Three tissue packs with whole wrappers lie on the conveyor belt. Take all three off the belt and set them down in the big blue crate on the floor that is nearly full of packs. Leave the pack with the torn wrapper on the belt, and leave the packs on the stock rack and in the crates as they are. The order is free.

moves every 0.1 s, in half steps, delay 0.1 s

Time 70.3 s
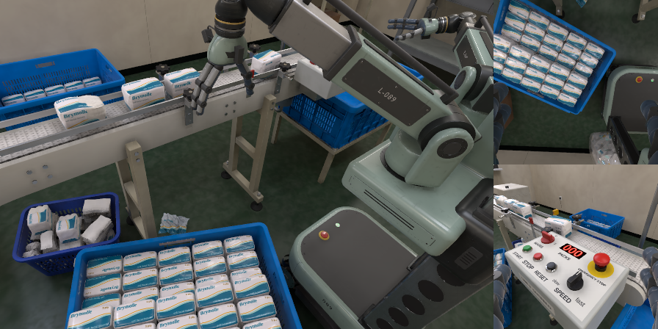C543 R661595560405528515515498599126t500425646i512574647m488574647e711580527 L497592403500600500579500561126t500575645i512426647m488426647e519541400

hold
L490504513502500501500
L473512529505500504500
L452520551507500508500
L432528570512500512500
L419534584515500516500
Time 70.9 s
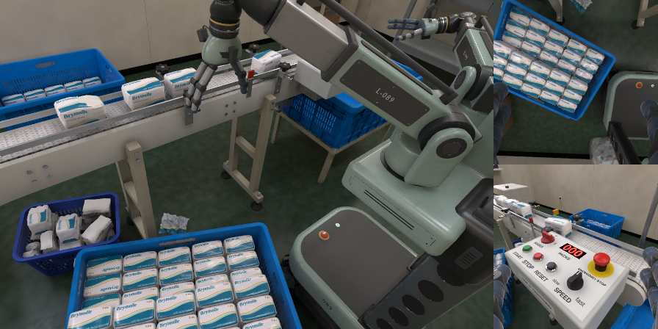C543 R661595560405528515515498599126t500425646i512574647m488574647e711580527 L491595409497600503579500561126t500575645i512426647m488426647e515544404

L411538591518500517500
L411540593522498519500
L410540595523498522500
L411540593525498523500
L411540593526500525500
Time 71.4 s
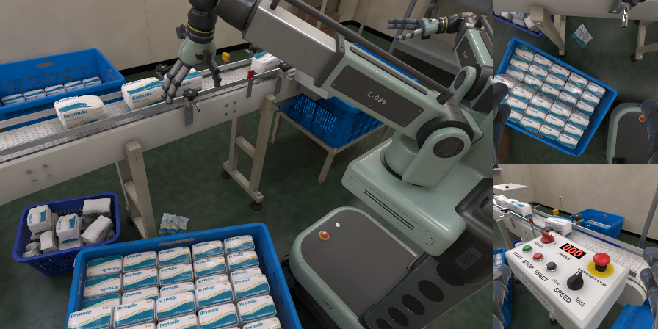C543 R661595560405528515515498599126t500425646i512574647m488574647e711580527 L474602426486598515578502562126t500575645i512426647m488426647e507549411

L412540596526500525500
L412540596526500525500
L412540596524498524500
L412540596524498524500
L410538595525498523500
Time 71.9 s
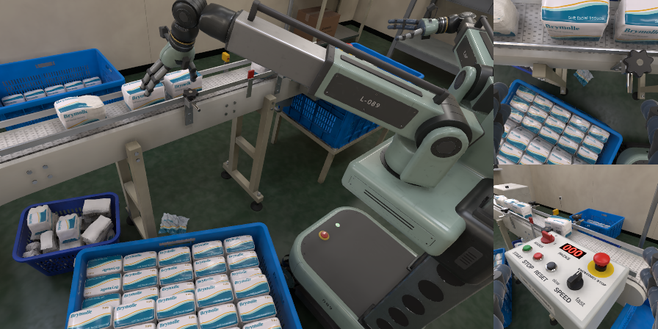C543 R661595560405528515515498599126t500425646i512574647m488574647e711580527 L454611448469589532578504563126t500575645i512426647m488426647e497562422

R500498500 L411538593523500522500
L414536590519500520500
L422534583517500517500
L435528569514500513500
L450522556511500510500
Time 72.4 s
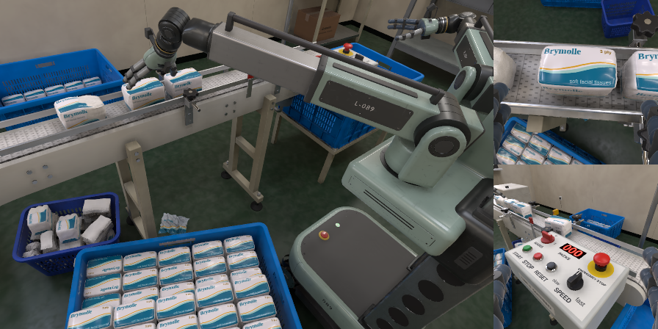C543 R661595560405528515515498599126t500425646i512574647m488574647e711580527 L439617464460581543577505564126t500575645i512426647m488426647e488570430

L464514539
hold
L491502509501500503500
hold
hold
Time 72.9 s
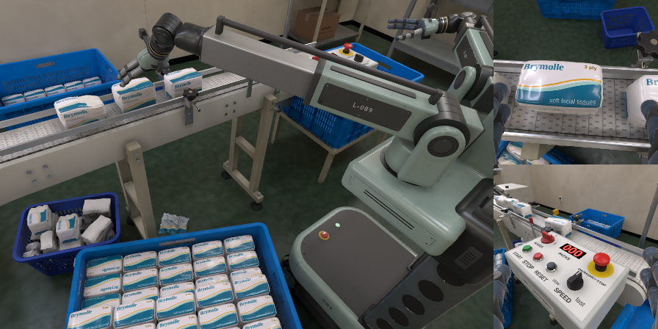C543 R661595560405528515515498599126t500425646i512574647m488574647e711580527 L433620471457578546577505564126t500575645i512426647m488426647e483575435

hold
L486512498504498502500
L472526498505498504500
L457546498508496506500
L453560502509496509500
L460570506508496506500
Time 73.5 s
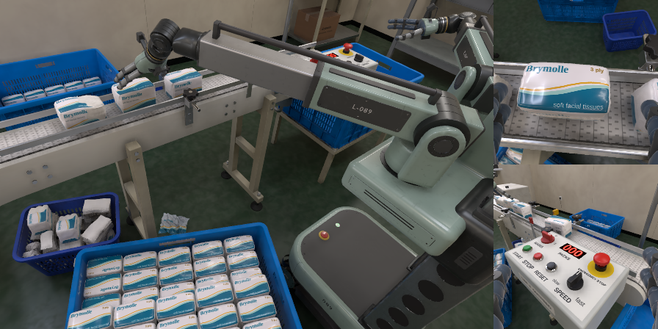C543 R661595560405528515515498599126t500425646i512574647m488574647e711580527 L429623471455576547576505565126t500575645i512426647m488426647e481579434

L472568509
L484560510
L490548511
L494530508
hold
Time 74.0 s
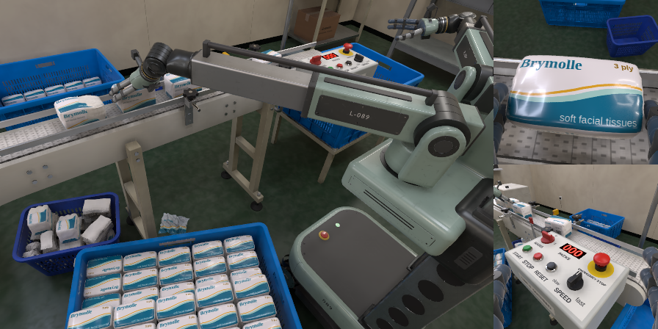C543 R661595560405528515515498599126t500425646i512574647m488574647e711580527 L423637472452573549575505566126t500575645i512426646m488426646e476592435

hold
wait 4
Lt500496500i500504500m500504500
Lt500495500i500511500m500510500
Lt500495500i500506500m500505500
Lt500495500i500505500m500505500
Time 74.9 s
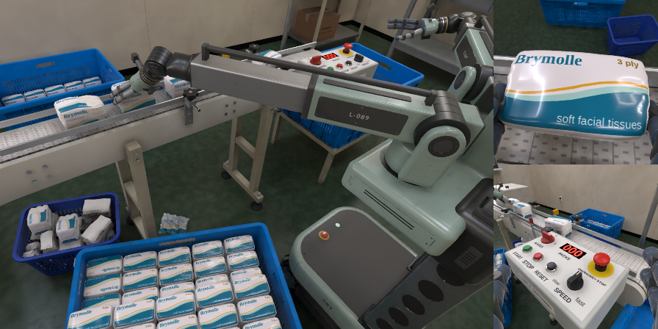C543 R661595560405528515515498599126t500425646i512574647m488574647e711580527 L423638473452573549575505566126t500573645i512430647m488430647e476593435

Lt500495500i500503500m500504500
hold
Lt500496501i500503501m500503501
Lt500484504i500514503m500513503
Lt500472504i500523503m500522503
Lt500471503i500524503m500523503
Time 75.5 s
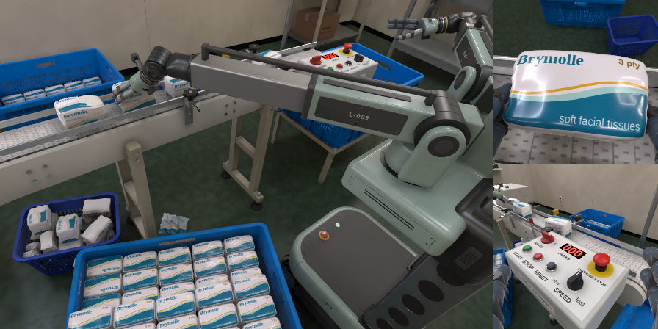C543 R661595560405528515515498599126t500425646i512574647m488574647e711580527 L423638473452573549575505566103t500560647i512440648m488441648e476593435

L500498500t500479501i500518501m500517501
L503480497501500503500t500490500i500510500m500509500
L509456491t500497499i500505499m500503499
L514424480t500499499i500503499m500502499
R500498500 L521400468t500498499
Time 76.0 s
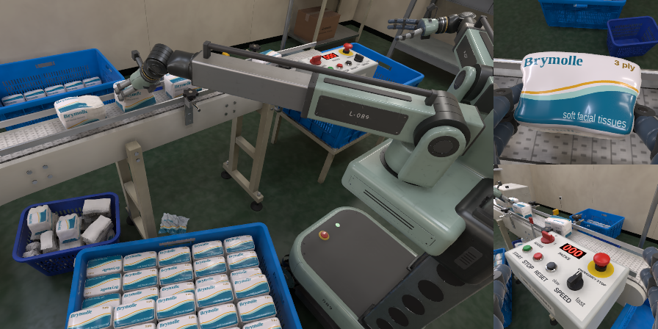C543 R661595560405528515515498599126t500425646i512574647m488574647e711580527 L424635472451572549575506566092t500555647i512446648m488446648e477591435

L532404444500496500500t500496499m500504499
L544426419499490497500t500496500i500505500m500504500
L552460398499484497500t500496500i500504500m500503500
L557486386501476498500t500497500i500503500
L559506382500470500500m500503500
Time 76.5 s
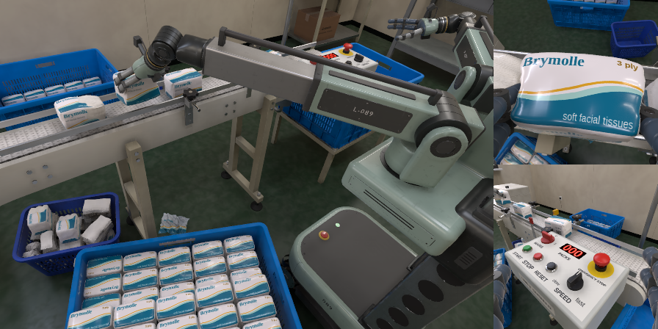C543 R661595560405528515515498599126t500425646i512574647m488574647e711580527 L432620455448573545570505572098t500560645i512444647m488444647e488578422

L560514380500466500500m500503500
L559520382500464500500t500496501m500503500
L557520381500464500500i500503500m500503500
L556520385500466500500
L553518390498470499500
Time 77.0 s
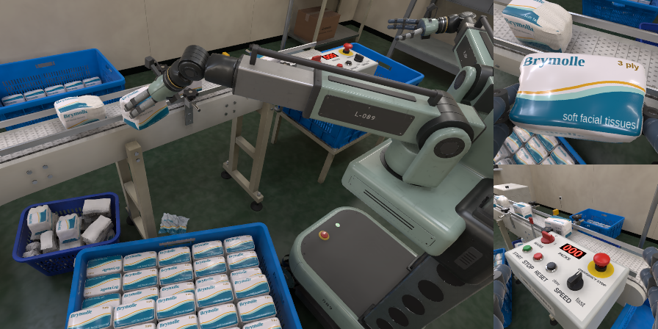C543 R661595560405528515515498599126t500425646i512574647m488574647e711580527 L444624431439572532550505586101t500561645i512443646m488443646e506581408

L546516406498476499500
L538512423498482499500t500496500
L526508448
L513504471500494500500
hold
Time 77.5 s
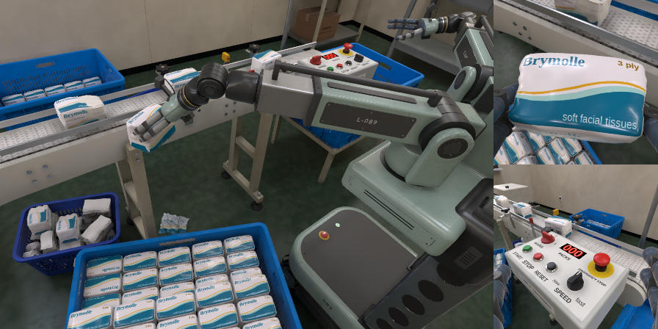C543 R661595560405528515515498599126t500425646i512574647m488574647e711580527 L451626416436573524540505592102t500562645i512443646m488443646e515583399

hold
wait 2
R500502500 L502502501
R500510500e500512500 L502510501e502510501
R500522500e500524500 L502522501e500522500
R500534500e500536500 L499534502e499534502
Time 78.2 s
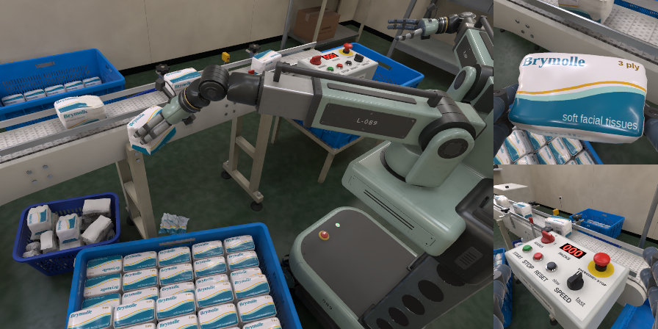C543 R661596560405528515515498599126t500425646i512574647m488574647e711582527 L451628416435573524539505592102t500562645i512443646m488443646e516585399

R499546502e500546500 L499544502e499546502
R499558502e500558500 L500556500e500556500
R499562502e500562500 L500562500e500562500
R500562500e500562500 L500562500e500562500
R500558500e500558500 L500558500e500558500
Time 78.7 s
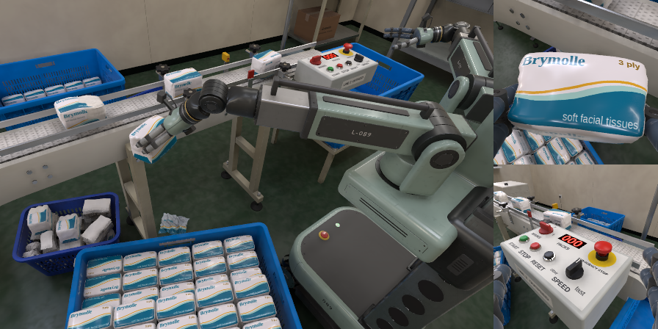C543 R661606560405528515515498599126t500425646i512574647m488574647e711590527 L451637416435573524539505592102t500562645i512443646m488443646e515593399

R500552500e500554500 L500552500e500552500
R502550501e500550500 L500548500e500550500
R500548500e500550500 L500546500e500548500
R500550500e500552500 L500550500e500550500
R500548500e500550500 L500548500e500550500
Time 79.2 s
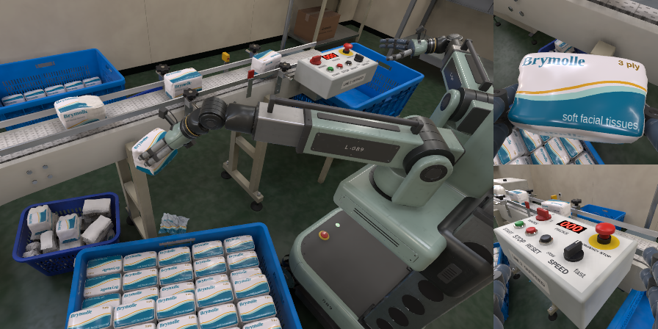C543 R661618560405528515515498599126t500425646i512574647m488574647e711603527 L451649416435573524539505592102t500562645i512443646m488443646e515606399

R500550500e500552500 L500550500e500552500
R500554500e500556500 L500552500e500554500
R500558500e500558500 L500556500e500558500
R500556500e500556500 L500554500e500556500
R500552500e500552500 L500552500e502554501
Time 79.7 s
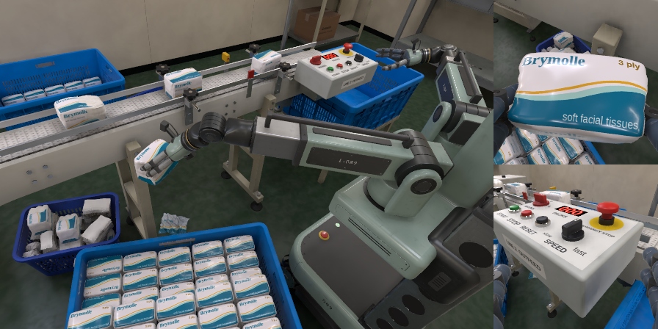C543 R661628560405528515515498599126t500425646i512574647m488574647e711612527 L451659416435573524539505592102t500562645i512443646m488443646e515615399

R500548500e500550500 L500548500e500550500
R500550500e500552500 L500550500e500552500
R500554500e500554500 L502554501e502556501
R499552502e500552500 L502550501e500552500
R499548502e500550500 L500548500e500550500
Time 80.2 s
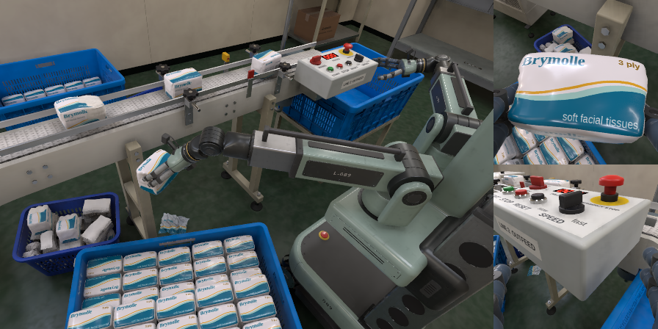C543 R661638560405528515515498599126t500425646i512574647m488574647e711623527 L451669416435573524539505592102t500562645i512443646m488443646e515626399

R500550500e500552500 L500550500e500552500
R500554500e500554500 L500554500e500556500
R500552500e500552500 L500552500e502554501
R502548501e500550500 L500548500e500550500
R502542501e500546500 L500540500e500544500
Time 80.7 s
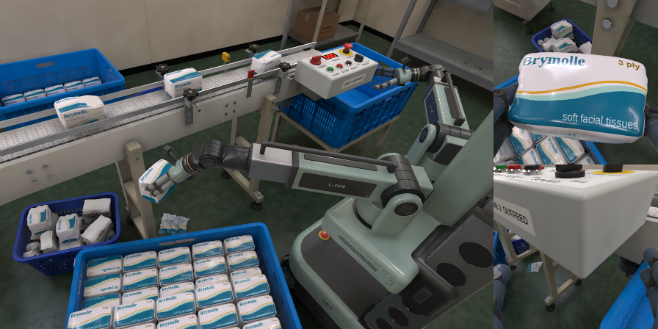C543 R661649560405528515515498599126t500425646i512574647m488574647e711634527 L451680416435573524539505592102t500562645i512443646m488443646e515637399

R500532500e500536500 L500530500e500534500
R500520500 L500518500
hold
hold
hold
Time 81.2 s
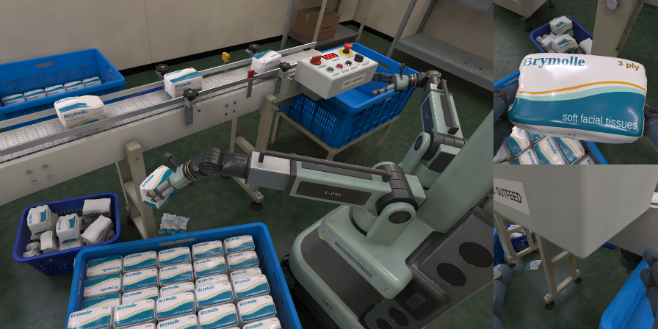C543 R661655560405528515515498599126t500425646i512574647m488574647e711640527 L451686416435573524539505592102t500562645i512443646m488443646e515643399

hold
L499502497500498500500
L493518486500494500500
L485540471500488500500
L472566452501478498500
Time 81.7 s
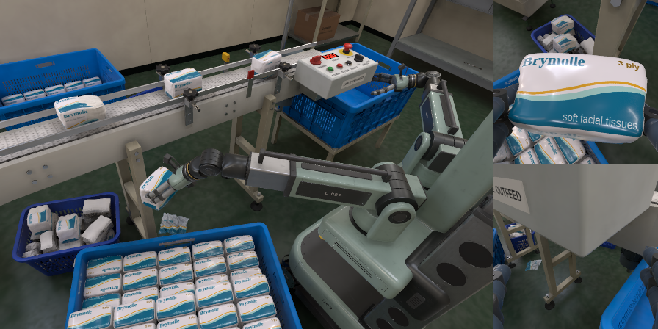C543 R661655560405528515515498599126t500425646i512574647m488574647e711640527 L451688415435573523538505592102t500562645i512443646m488443646e515644399

L463584437499468497500
L455592431498460499500
L450594428500456500500
L445594428499454502500
L442592429499454502500
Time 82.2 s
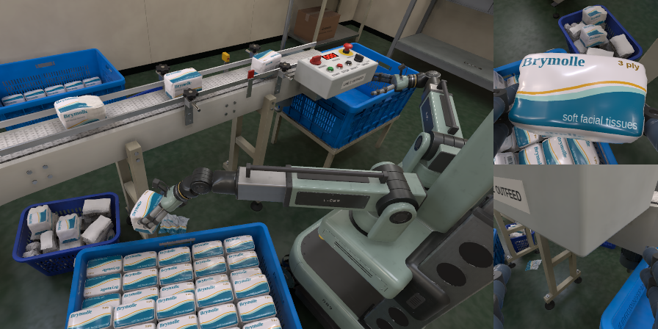C543 R661655560405528515515498599126t500425646i512574647m488574647e711640527 L441707400432573505512505599102t500562644i512443646m488443646e507659396

L440592430499454502500
L437592431500454500500
L439596432500456500500
L441602437500462500500
L450612446500472500500
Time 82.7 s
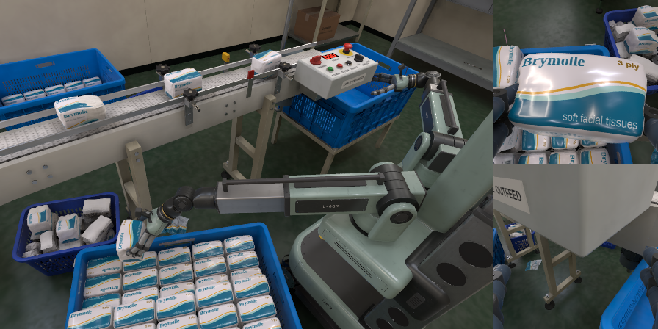C543 R661655560405528515515498599126t500425646i512574647m488574647e711640527 L430724387434573485483505599102t500562644i512443646m488443646e496672395

L460622457
L476626471
L489628486
L497616497
L500602500
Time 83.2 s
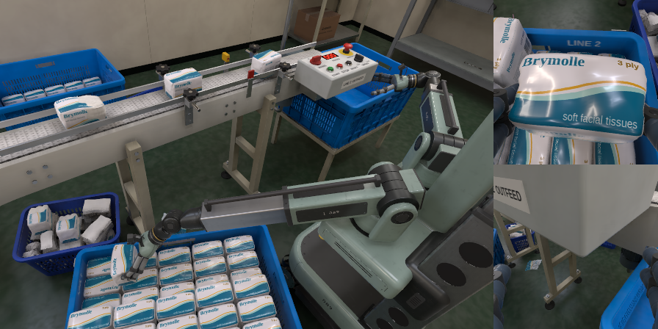C543 R661655560405528515515498599126t500425646i512574647m488574647e711640527 L423749380435573479474505596102t500562644i512443646m488443646e487694392

L500578500
L502556501
L502532501
hold
L500504500
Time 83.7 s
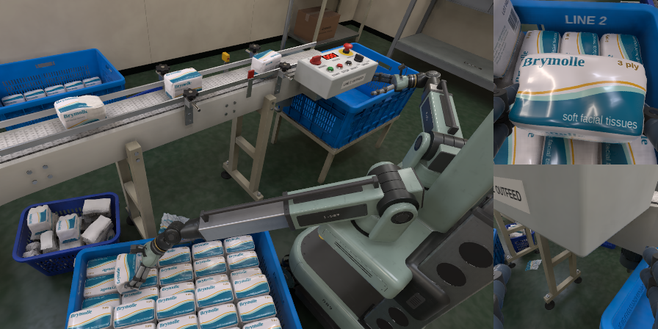C543 R661655560405528515515498599126t500425646i512574647m488574647e711640527 L423763380435573479474505596102t500562644i512443646m488443646e486708392

hold
hold
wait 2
L500500500
L500506500
L500510500
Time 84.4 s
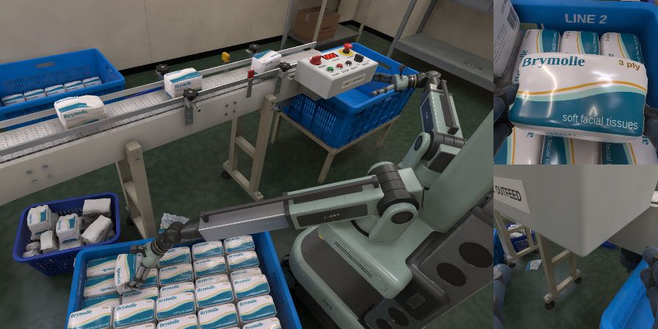C543 R661655560405528515515498599126t500425646i512574647m488574647e711640527 L423764380435573479474505597102t500562644i512443646m488443646e486708392

L500514500
L500514500
L500516500
L500498500
hold
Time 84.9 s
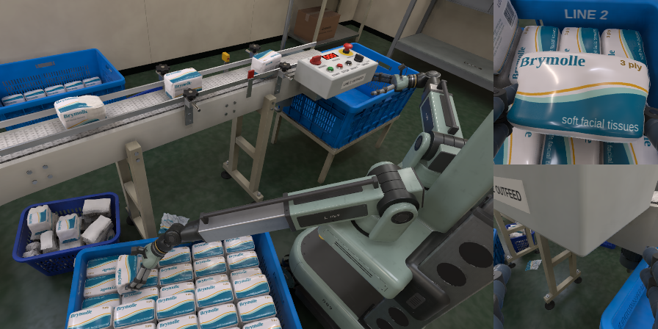C543 R661655560405528515515498599126t500425646i512574647m488574647e711640527 L424766380435573479474505596102t500562644i512442646m488443646e486710392

hold
hold
hold
hold
hold
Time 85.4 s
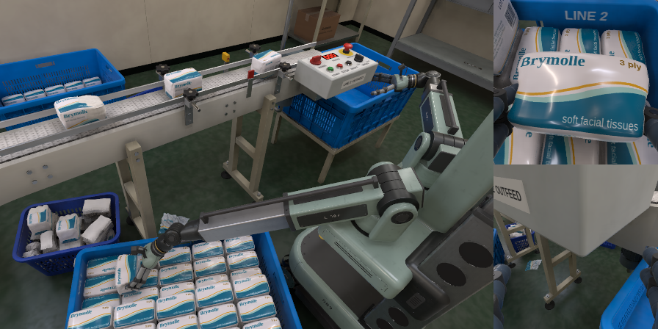C543 R661655560405528515515498599126t500425646i512574647m488574647e711640527 L423765380435573479474505596102t500562644i512442646m488443646e486710392

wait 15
Lm500502501
Lt500500502i500499501m500498501
Lt500508502i500490501m500489501
Lt500512501i500486501m500485500
Li500487500m500487500
Lt500506499i500492499m500492499
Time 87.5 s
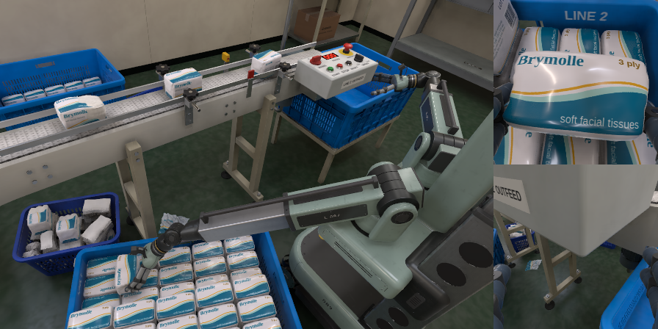C543 R661655560405528515515498599126t500425646i512574647m488574647e711640527 L423765380435573479474505597121t500571646i512432647m488432647e486709392

Li500497500m500498500
Li500501500
L500494500
L502470501m500501500
L505440503t500499501
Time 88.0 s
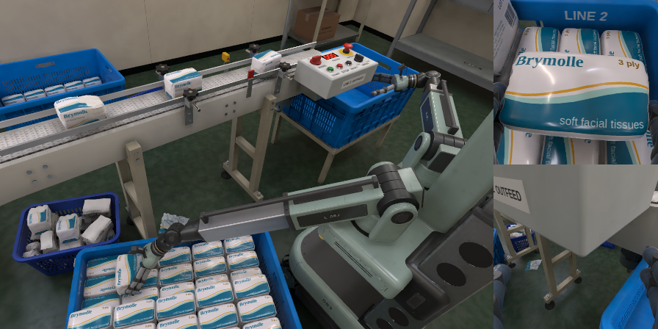C543 R661655560405528515515498599126t500425646i512574647m488574647e711640527 L423765380435573479474505597126t500577644i512426646m488425646e486709392

L512404508t500498501
L518380517
L530372536498504499500
L541374554498510499500
L551384570499516497500
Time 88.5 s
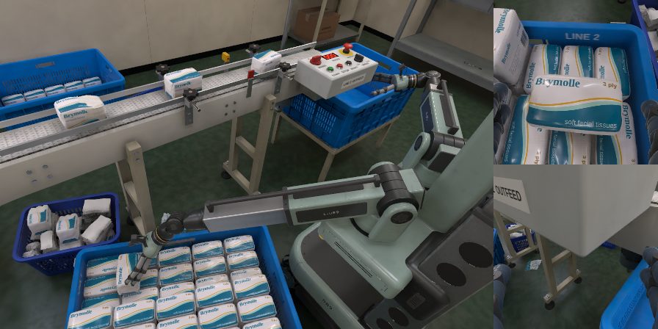C543 R661655560405528515515498599126t500425646i512574647m488574647e711640527 L427745383435573480475505597126t500575645i512426646m488426646e491690395

L560392581501520498500
L564398585501524498500
L569400585499528497500
L570400583499530497500
L573400580500532496500
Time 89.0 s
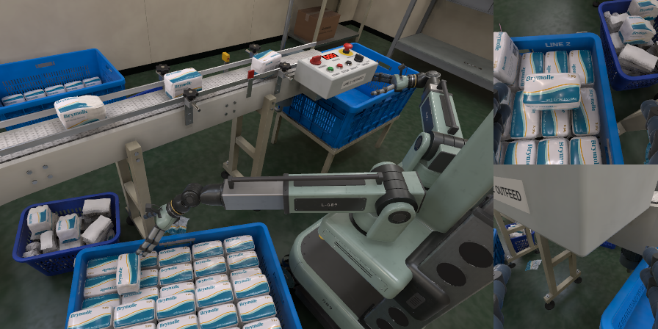C543 R661655560405528515515498599126t500425646i512574647m488574647e711640527 L439723399434574489490506599126t500575645i512426646m488426646e506671404

L576400579500534496500
L577400576502536496500
L578400574502536496500
L579400572502538496500
L578400574500538496500
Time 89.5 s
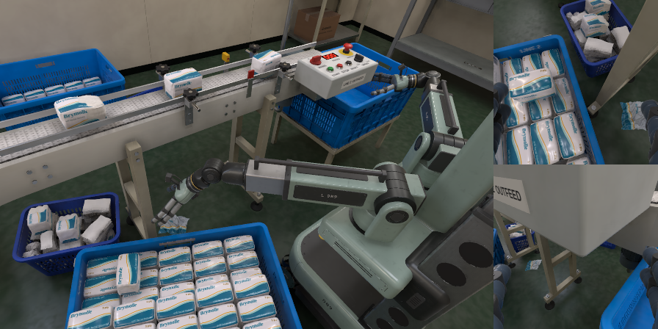C543 R661655560405528515515498599126t500425646i512574647m488574647e711640527 L455703415435576505514505599126t500575645i512426646m488426646e520653408

L576398573500538496500
L571396575500538496500
L564396580500538496500
L554394584500538496500
L542392590500538496500
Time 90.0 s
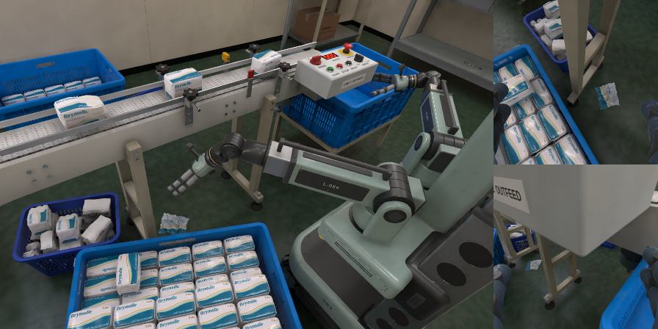C543 R661655560405528515515498599126t500425646i512574647m488574647e711640527 L470682431441577521540505592126t500575645i512426646m488426646e530636412

L529392595502538496500
L518392599502536496500
L506394602502534496500
L494396603500534496500
L483398607502532496500
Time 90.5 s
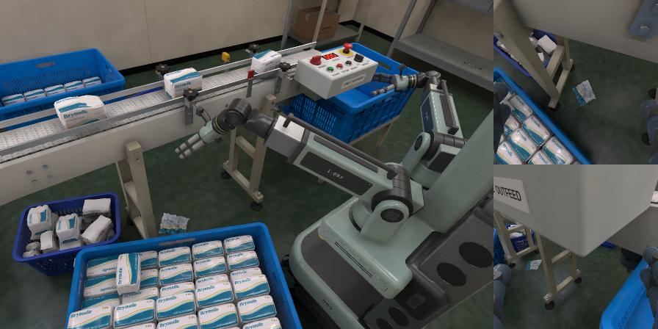C543 R661655560405528515515498599126t500425646i512574647m488574647e711640527 L475663449449579534560504580126t500575645i512426646m488426646e529622420

L475400607501530498500
L470400607501528498500
L466402608501524498500
L466402608501518498500
L466404606501512498500
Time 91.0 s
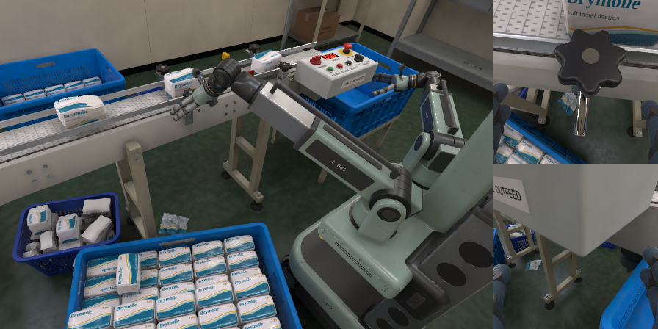C543 R661655560405528515515498599126t500425646i512574647m488574647e711640527 L470643470458580544575503566126t500575645i512426646m488426646e517604434

L469408600
L473418591
L478432576
L484446559
L490466535
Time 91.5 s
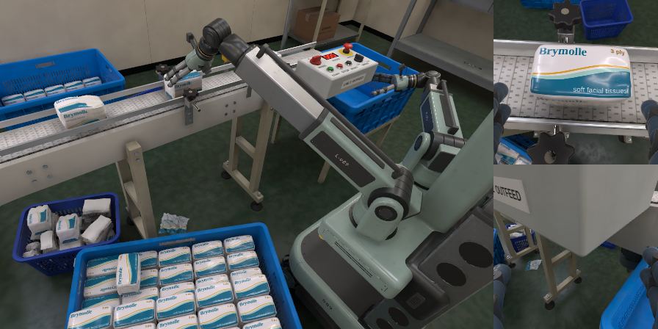C543 R661655560405528515515498599126t500425646i512574647m488574647e711640527 L464625491462580546578502562126t500575645i512426646m488426646e507586453

L494482517
hold
hold
hold
hold
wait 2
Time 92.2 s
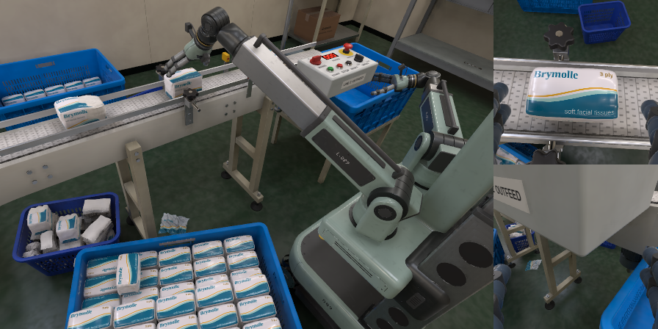C543 R661655560405528515515498599126t500425646i512574647m488574647e711640527 L463622495461580546578502562126t500575645i512426646m488426646e506584455

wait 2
L489518504
L481540509
L475564515
L476576518500498500500
L481570518
L487558514
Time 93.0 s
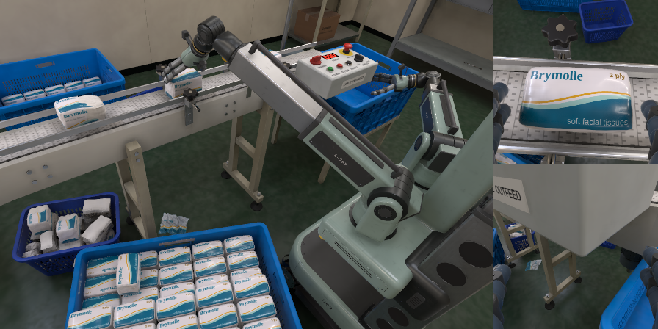C543 R661655560405528515515498599126t500425646i512574647m488574647e711640527 L460630496461580546578502562126t500575645i512426646m488426646e503591457

L492536507
hold
hold
Lm500501501
Lt500499501
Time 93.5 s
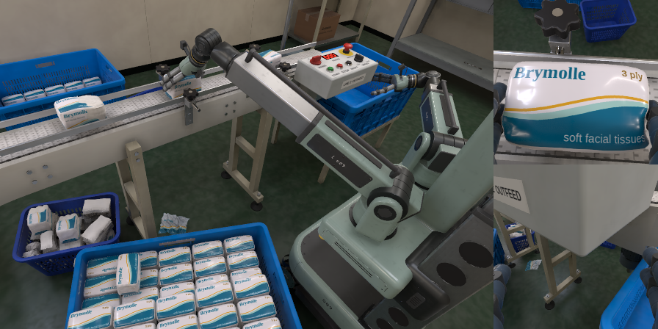C543 R661655560405528515515498599126t500425646i512574647m488574647e711640527 L458637498461580546578502563126t500576645i512426646m488426646e502597458

hold
Lt500498501
hold
Lt500489500i500506500m500511500
hold
Lt500496500m500504500
Lt500497500i500505500m500503500
Lt500498501i500501501m500501501
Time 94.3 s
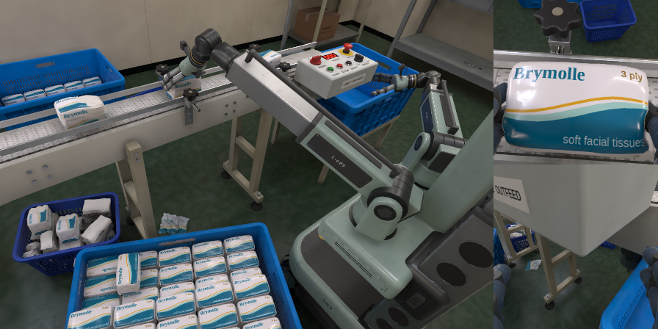C543 R661655560405528515515498599126t500425646i512574647m488574647e711640527 L458638498461580546578502563121t500570645i512432646m488432646e502598458

Lt500488503i500510502m500511502
Lt500475504i500520504m500521503
Lt500464503i500529504m500530503
Lt500469501i500524502m500525501
Lt500480499i500516500m500517500
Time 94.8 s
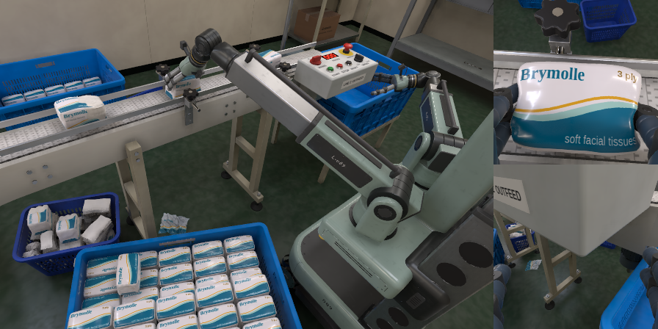C543 R661655560405528515515498599126t500425646i512574647m488574647e711640527 L458637498461580546578502563085t500550649i512448650m488448649e502598458

L499490502t500491499i500508499m500509499
L501466503501500503500t500497498i500503498m500505499
L504436502503500503500t500498499i500502499m500504499
L506404496505500504500t500496499i500504499
L506392477503496503500t500495499i500505499
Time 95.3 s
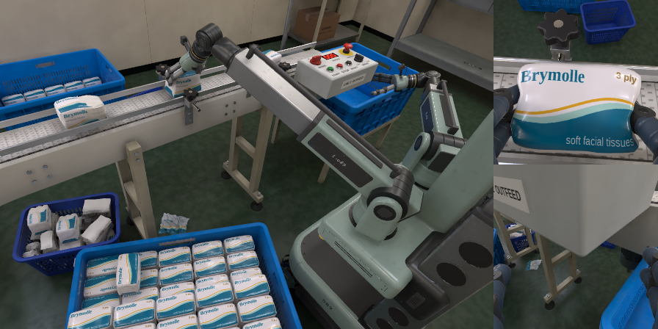C543 R661655560405528515515498599126t500425646i512574647m488574647e711640527 L458630498460579547578502563093t500556646i512446647m488446647e503591458

L506398445501490503500t500495500i500504500m500506500
L502418415500480500500t500496500i500503500m500505500
L499440392499470497500t500496500m500504500
L498458380497462497500t500496500i500503500
L499468374497458497500t500496500i500503500m500504500
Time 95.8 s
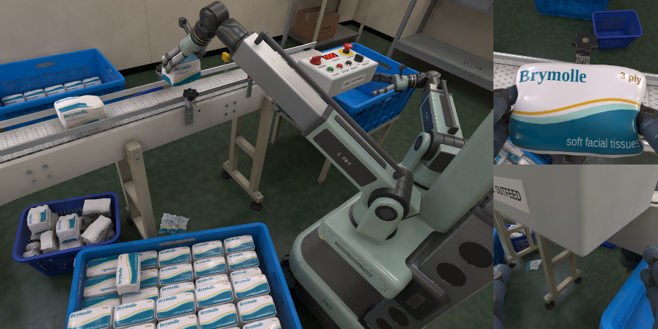C543 R661655560405528515515498599126t500425646i512574647m488574647e711640527 L459614482454579540568502574097t500559645i512445647m488445647e506578447

L500474377499458497500t500496501i500503500
L500476381499460497500
L499480392500466500500
L498484409500472500500
L499486431500482500500i500503500m500504500
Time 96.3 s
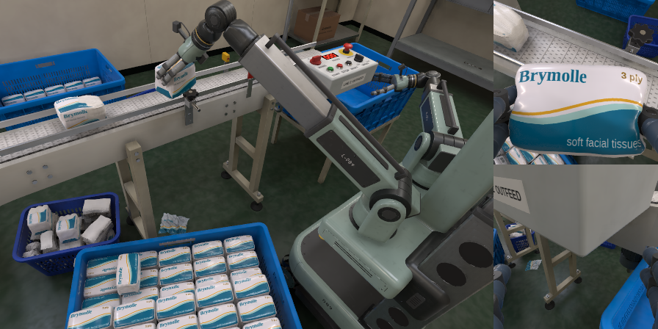C543 R661655560405528515515498599126t500425646i512574647m488574647e711640527 L458610461446579528548502588099t500560645i512444646m488445646e510575436

L499492460498490499500
hold
hold
hold
hold
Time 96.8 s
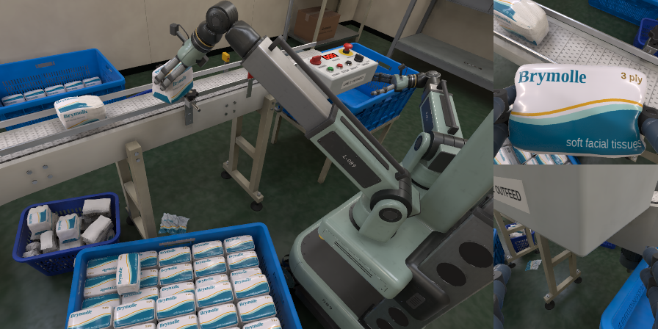C543 R661655560405528515515498599126t500425646i512574647m488574647e711640527 L458609454445580524543502590099t500560645i512443646m488445646e511574431

L500498500
hold
L499500497
L499518484500496500500
L498542466500494500500
L495572445500490500500
L494594427500486500500
L494606418500484500500
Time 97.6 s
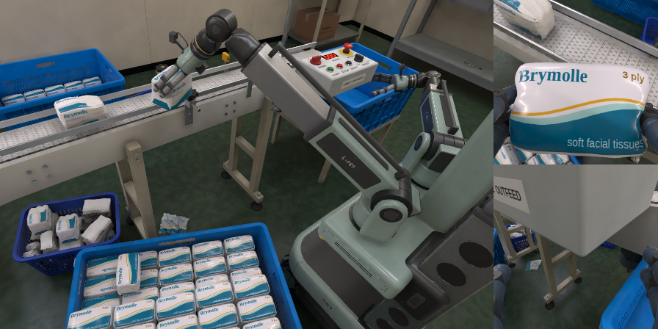C543 R661655560405528515515498599126t500425646i512574647m488574647e711640527 L458616448444580522539502592099t500560645i512443646m488445646e512582426

L495614412500482500500
L495614412500480500500
L493616411500478500500
L492616413500478500500
L493618415500478500500
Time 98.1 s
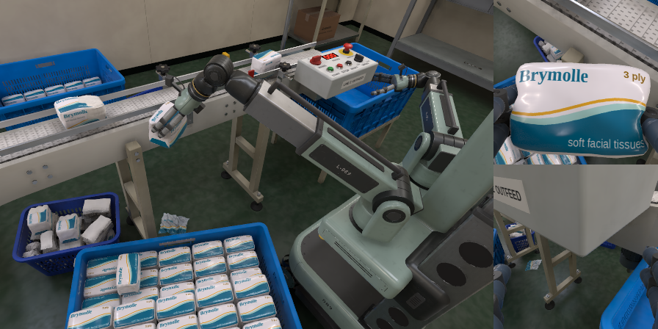C543 R661655560405528515515498599126t500425646i512574647m488574647e711640527 L456640430441580515527502596099t500560645i512444646m488445646e514603414

L492620417500476500500
L491622419500476500500
L490622421500476500500
L491624423500476500500
L490626427500474500500
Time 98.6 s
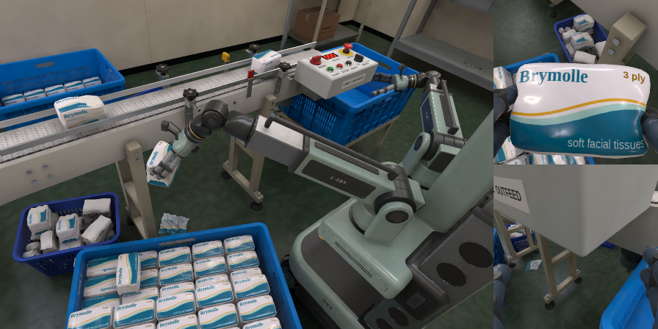C543 R661655560405528515515498599126t500425646i512574647m488574647e711640527 L454662415440580507513501599099t500560645i512444646m488445646e515620407

L488628431500474500500
L488630435500476500500
L487630439498476499500
L485632442498478499500
L484634449500478500500
